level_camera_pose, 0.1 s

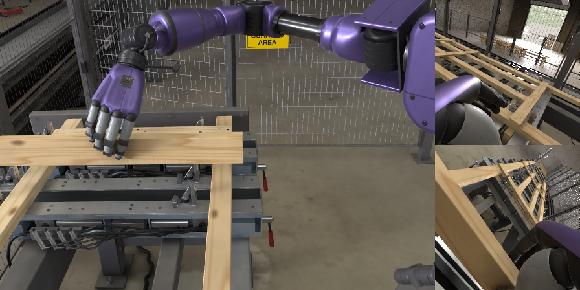R -327 644 1218, -34 94 -1, 1 0 -100, 32, tips 28 51 217, 37 109 220, 7 108 220, -22 108 212, -49 105 191. L 234 573 508, -59 64 50, 67 4 74, 168, tips 26 18 216, 37 -182 218, 7 -183 219, -22 -184 213, -49 -181 180. Camera 1615, -2 47 88, 100 4 0
R418661555466594499501500400032t500500500i500500500m500500500r500500500l500500500 L559643377441564550567504574168t500500500i500500500m500500500r500500500l500500500

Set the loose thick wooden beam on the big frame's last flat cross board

R419660568466594500501501400017t498526492i499483495m501491496r501499500
